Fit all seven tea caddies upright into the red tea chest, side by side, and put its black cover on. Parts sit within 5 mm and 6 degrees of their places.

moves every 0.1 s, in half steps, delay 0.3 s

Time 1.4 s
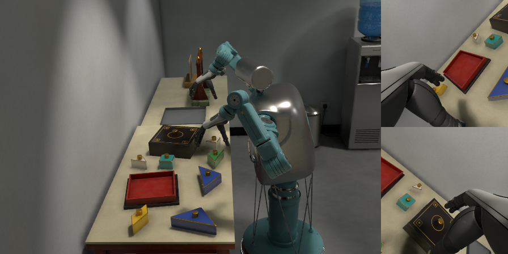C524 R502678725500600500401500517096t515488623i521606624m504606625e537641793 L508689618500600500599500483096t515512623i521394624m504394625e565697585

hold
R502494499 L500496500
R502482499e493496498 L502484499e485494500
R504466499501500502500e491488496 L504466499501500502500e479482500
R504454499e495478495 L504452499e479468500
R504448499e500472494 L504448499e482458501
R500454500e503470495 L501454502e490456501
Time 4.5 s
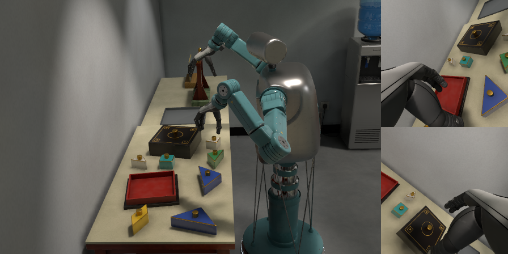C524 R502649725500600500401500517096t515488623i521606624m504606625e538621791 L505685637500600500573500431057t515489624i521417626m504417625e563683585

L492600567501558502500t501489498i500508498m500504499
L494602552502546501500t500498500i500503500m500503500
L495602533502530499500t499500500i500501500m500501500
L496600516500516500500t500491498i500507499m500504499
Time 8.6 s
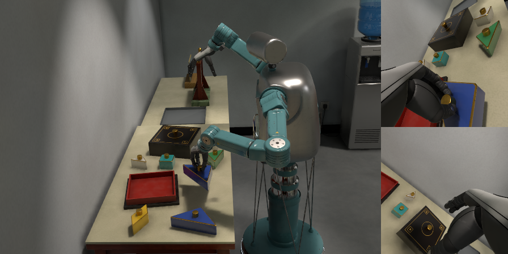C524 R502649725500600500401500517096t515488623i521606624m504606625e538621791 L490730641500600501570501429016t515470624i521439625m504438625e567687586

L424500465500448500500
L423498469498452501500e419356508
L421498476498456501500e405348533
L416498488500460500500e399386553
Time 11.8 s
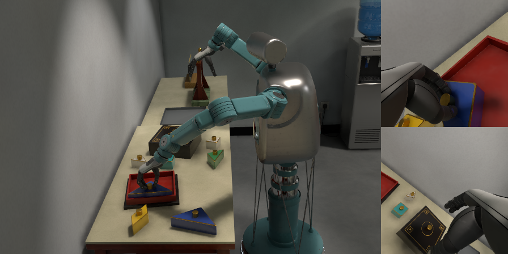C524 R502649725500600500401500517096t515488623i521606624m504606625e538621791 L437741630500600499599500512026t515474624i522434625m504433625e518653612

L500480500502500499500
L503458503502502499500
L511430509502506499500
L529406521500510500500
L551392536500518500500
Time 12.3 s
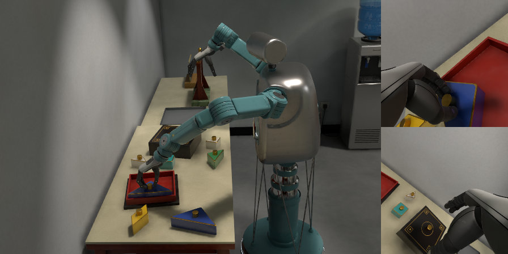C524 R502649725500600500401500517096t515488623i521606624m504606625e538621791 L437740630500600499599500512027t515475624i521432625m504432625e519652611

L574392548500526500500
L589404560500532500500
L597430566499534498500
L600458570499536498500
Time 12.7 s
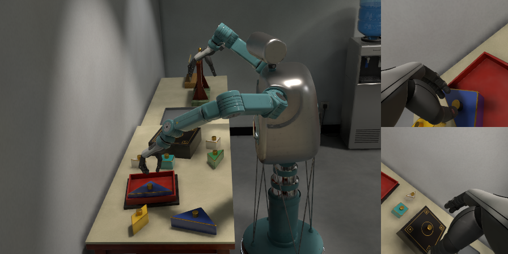C524 R502649725500600500401500517096t515488623i521606624m504606625e538621791 L445718636499600500600501502027t515475624i521432625m504432625e531641603

L600480570499536498500
L600494568501536498500
L595500565501534498500
L587502559499530498500e517518485
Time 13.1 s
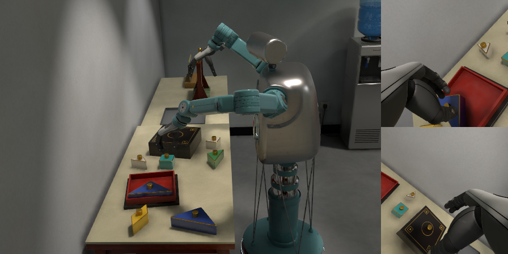C524 R502649725500600500401500517096t515488623i521606624m504606625e538621791 L465705650499600500597501477027t515475624i521432625m504432625e543640596

L569502547499524498500e508514492
L546502531501516498500e507506494
L526500518502510499500
hold
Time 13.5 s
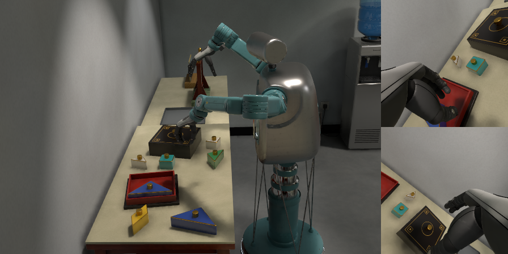C524 R502649725500600500401500517096t515488623i521606624m504606625e538621791 L484705663499600499589500455027t515475624i521432625m504432625e547643593

hold
hold
B501503503
B502510511
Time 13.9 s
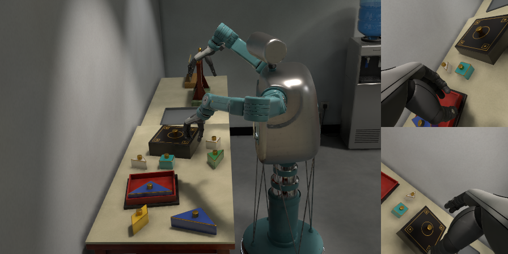C524 R502649725500600500401500517096t515488623i521606624m504606625e538621791 L489705666499600500586501450027t515475624i521432625m504432625e548644592

B504521523
B505532535
B507542546
B508551555
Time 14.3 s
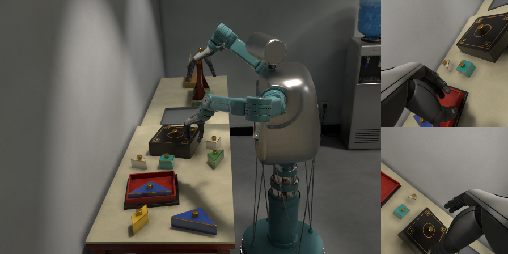C524 R501649721500600499401500515096t515488623i521606624m504606625e537621788 L489705661499600500588500452027t515475624i521432625m504432625e549644590

B509557562
B509562566
B509564569
B509565570
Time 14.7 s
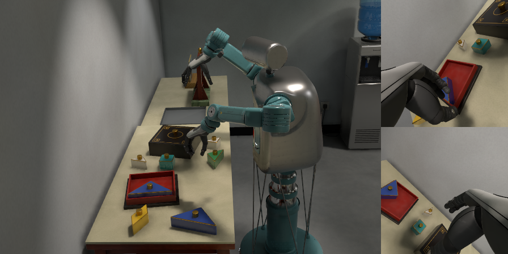C524 R495649680500600500400500497096t515488623i521606624m504606625e517621751 L493705619500600500595500468027t515475624i521432625m504432625e565644559

B509563569
B508559565
B507554560
B507547552
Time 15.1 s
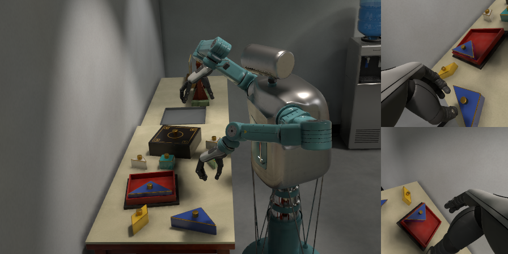C524 R497649630500600500403500476096t515488623i521606624m504606625e504621704 L508705570499600500599501489027t515475624i521432625m504432625e592644526

B506538542
B505528531
B504518519
B502507508
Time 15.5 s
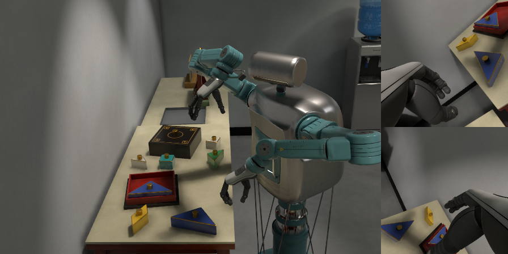C524 R505649596500600500407500462096t515488623i521606624m504606625e501621675 L525705538499600500600501504027t515475624i521432625m504432625e612644510

hold
hold
hold
hold
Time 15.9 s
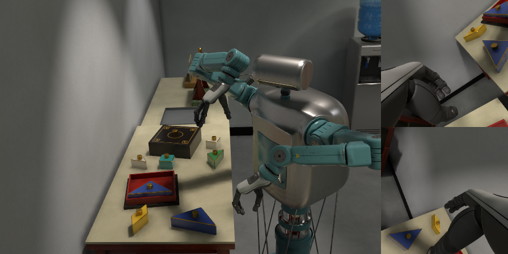C524 R509649585500600500409500458096t515488623i521606624m504606625e501621659 L532705528499600500600501509027t515475624i521432625m504432625e622644502

hold
hold
hold
hold
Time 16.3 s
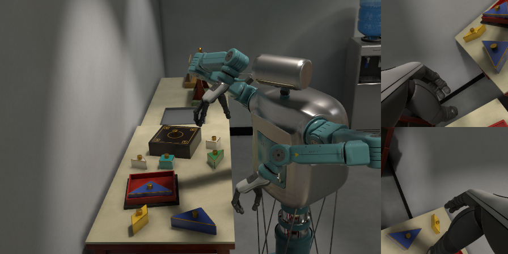C524 R509649586500600500409500458096t515488623i521606624m504606625e501621660 L531705529500600500600500508027t515475624i521432625m504432625e622644503

R489512497500494500500t500502501i500498501m500497500e496500509
R471528493500486500500t500508501i500492501m500492500e488506518
R444552486500472500500t500511501i500489501m500488500e468530526
R424574480500462500500t500512500i500487500m500488500
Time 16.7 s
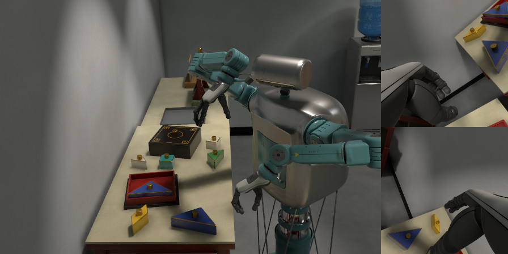C524 R508649585500600500410500457096t515488623i521606624m504606625e501621660 L531705529500600500600500508027t515475624i521432625m504432625e622644502

R417590479500458500500t500512500i500489500m500488500
R427598483500462500500t500512500i500489500m500488500
R451600489500474500500t500514500i500488500m500488500
R473600493498486501500t500513500i500489500m500488500
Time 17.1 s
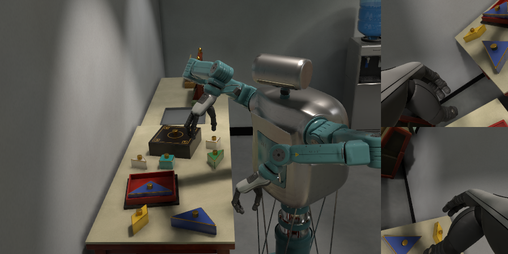C524 R496662582500600500421500439077t515501624i521592625m504593625e494627665 L531705529500600500600500508027t515475624i521432625m504432625e622644502

R489600497t500511500i500489500m500488500
R496602499t500501500i500498500m500499500
R500602500t501511498i500491498m500496499
R500600500t500501500i500497500m500497500
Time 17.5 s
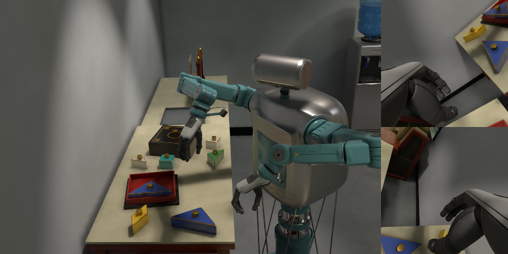C524 R487685580500600500432500426043t515518624i521576626m504576625e485645669 L531705529500600500600500508027t515475624i521432625m504432625e622644502

R500600500i500499500m500499500
R500600500t500508499i500494500m500496500
R500600500t500501500i500501500m500499500
R500600500t500505499i500496499m500497499
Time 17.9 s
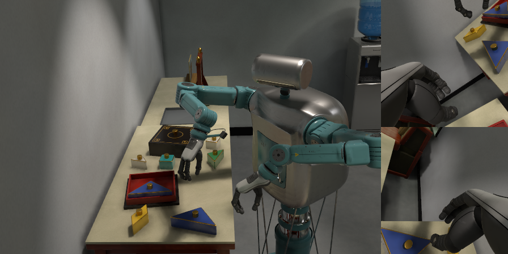C524 R487707580500600500432500426035t515522624i521571625m504573625e483656669 L531705529500600500600500508027t515475624i521432625m504432625e622644502

R500594500t500496501i500503500m500501500
R500584500
R500562500i500503501m500501501
R500538500
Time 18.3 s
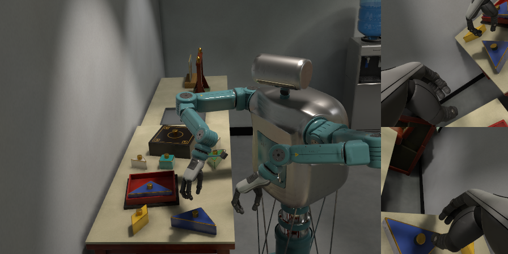C524 R487728580500600500432500426029t515526624i521568625m504571625e482668668 L531705529500600500600500508027t515475624i521432625m504432625e622644502

R498516501
R501506502
hold
R500500500
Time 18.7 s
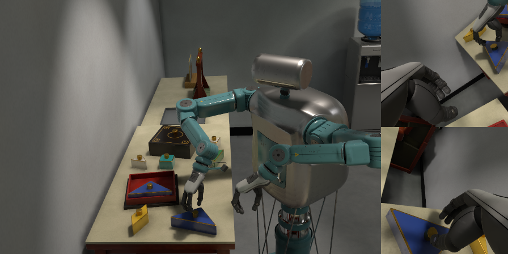C524 R487737580500600500432500426034t515523624i521572626m504572626e482673667 L531705529500600500600500508027t515475624i521432625m504432625e622643502

hold
R500506500
R504518501
R504528501502500501500t500506500i500494500m500494500
R502532499
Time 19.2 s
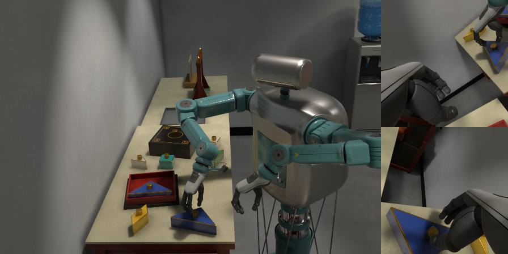C524 R487738580500600500432500426034t515523624i521572626m504572626e482673667 L531705529500600500600500508027t515475624i521432625m504432625e622643502

R500530500500500500500i500494500m500494500
R500520500t500505500i500494500m500494500
R498510501t500499500i500494500m500494500
R500506500i500494500m500494500
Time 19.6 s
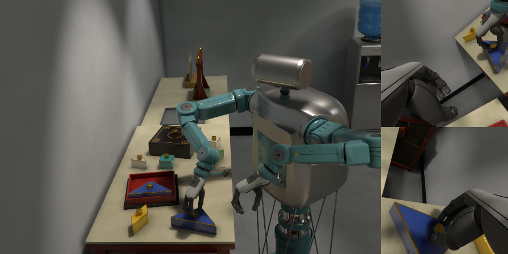C524 R487744580500600500432500426024t516527625i521566626m504566626e483677666 L531705529500600500600500508027t515475624i521432625m504432625e622644502

Rt500502499i500498499m500498499
Rt500511497i500496498m500498498
Rt501519495i499493497m500497498
R500500500t502522493i499489496m500494497
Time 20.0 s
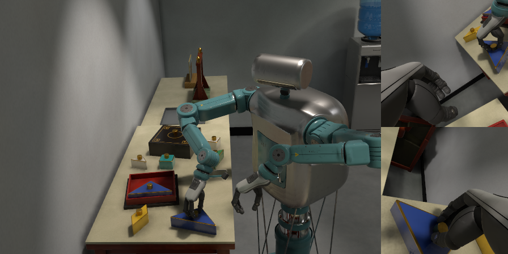C524 R487745580500600500432500426020t516526625i521560626m504561626e483678666 L531705529500600500600500508027t515475624i521432625m504432625e622643502

Rt501518495i499490497m500494498
Rt501514496i500492497m500495498
hold
R500498500m501495498
R498490501i499492498
R497476503500502500500
R485454514500508500500t501516496i499491498m500494498
R471434529500514500500t501518495i500489496m500493497
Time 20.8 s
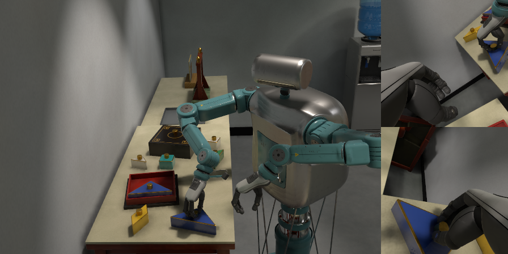C524 R487745580500600500432500426017t516530624i521560625m504562625e483678666 L531705529500600500600500508027t515475624i521432625m504432625e622644502

R449422547500524500500t501519494i500488496m500492497
R433420564500532500500
R419430576500538500500
R417446581500542500500
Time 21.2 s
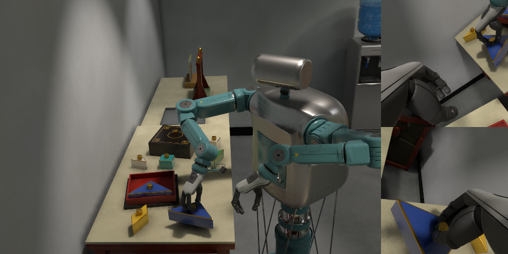C524 R483735584500600500427500432016t516530624i522560625m504563626e481670672 L531705529500600500600500508027t515475624i521432625m504432625e622644502

R413466584500544500500
R413484584502542499500e504486551
R413494584502542501500e505492546
R415498582501542502500e505498542
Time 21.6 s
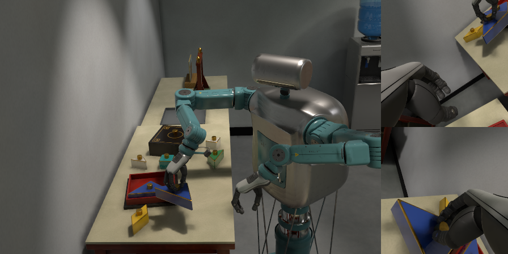C524 R466722600500600500411500455016t515530624i522559625m503563626e481664686 L531705529500600500600500508027t515475624i521432625m504432625e622644502

R415498582501542502500e506500536
R413498582500542500500e506500529
R415498584500542500500
R417498581501542502500
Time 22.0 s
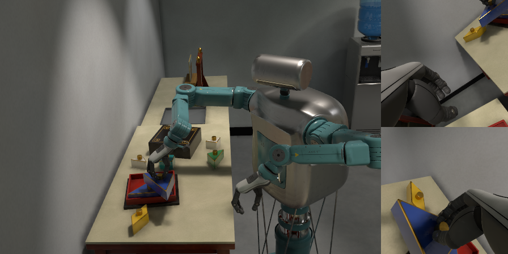C524 R450721616500600500402500481016t515531624i522559625m503563626e481663693 L531705529500600500600500508027t515475624i521432625m504432625e622644502

R423504575501538502500
R433510564500534500500
R451518547500524500500
R471522529501516502500
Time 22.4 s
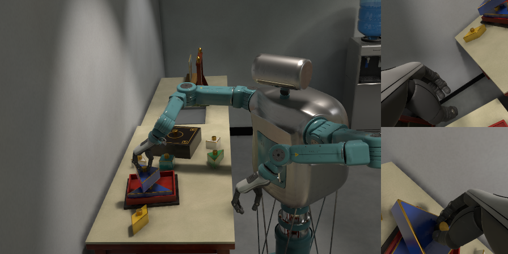C524 R429721635500600500401500515016t515531624i522559625m503563626e483664699 L531705529500600500600500508027t515475624i521432625m504432625e622644502

R487514514
R497504503
hold
Rt503518494i498489496m501491496
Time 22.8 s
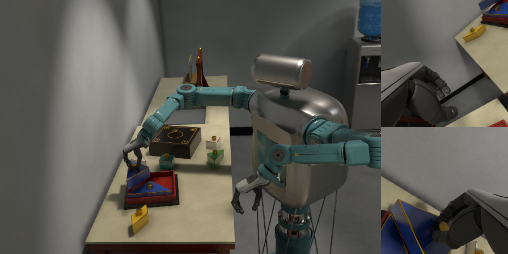C524 R420725644500600500405500531016t515531624i522559625m503563626e482666698 L531705529500600500600500508027t515475624i521432625m504432625e622644502

hold
R502502499
R502510499501498504500
R502522499
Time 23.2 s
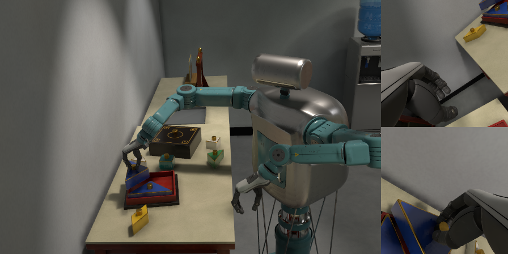C524 R420725644500600500405500531016t515531624i522559625m503563626e482667698 L531705529500600500600500508027t515475624i521432625m504432625e622644502

R500536500501498504500
R500544500
R500548500500500500500
R500540500
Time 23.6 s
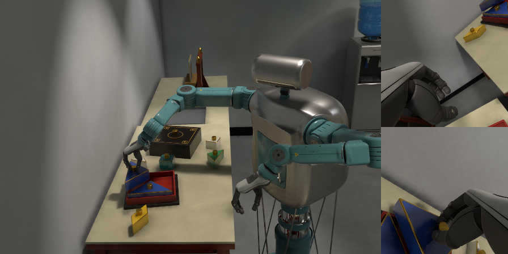C524 R420729644498600500405498530016t516530624i521559625m503562625e482669698 L531705529500600500600500508027t515475624i521432625m504432625e622644502

R502528499
R499524502t499519494i500495498m501491497
R501516502i500496499m500496500
R502516501t499506498i500497499m500500501
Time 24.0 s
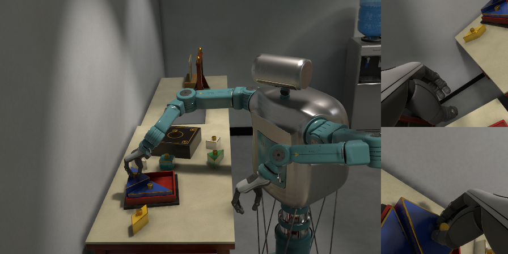C524 R420736644497600500405497530012t518531624i521555624m504561625e482672697 L531705529499600500600501508027t515475624i521432625m504432625e622643502

R502516501t498496501i500504500m500506502
R502516501t497486503i500512501m500511502
Rt497483503i500514502m500512502
Rt497483503
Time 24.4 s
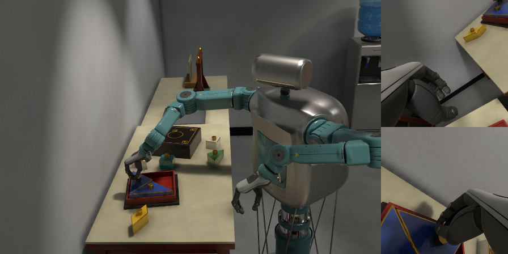C524 R420740644497600500405497530000t518543621i521554624m504555623e482674697 L531705529500600500600501508027t515475624i521432625m504432625e622644502

Rt497486502
hold
Rt500499500m500501500
Rt501503500
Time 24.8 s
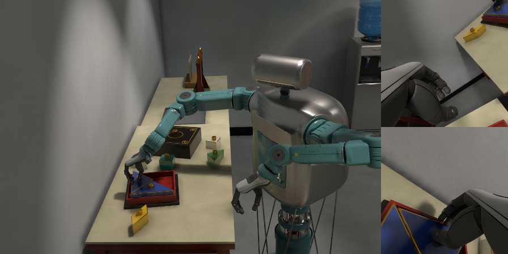C524 R420741644497600501405497530027t516526624i521567625m504567625e482674697 L531705529500600500600500508027t515475624i521432625m504432625e622644502

R500496500t501502500i500503500m500503500
R500482500499500496500t500500499m500503500
R499466498498500494500t500499500i500503500
R501464487499496496500t500499500
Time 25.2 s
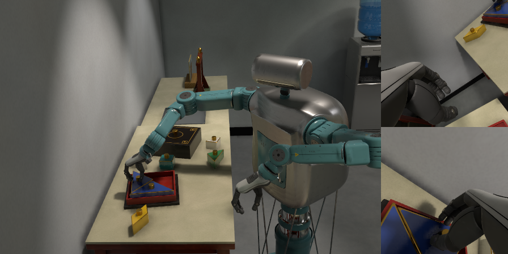C524 R420741644497600501405497530030t515523625i521568625m504568625e482674697 L531705529500600500600500508027t515475624i521432625m504432625e622644502

R504472470500492500500
R511486437500484500500
R516496406500476500500
R518504385500470500500
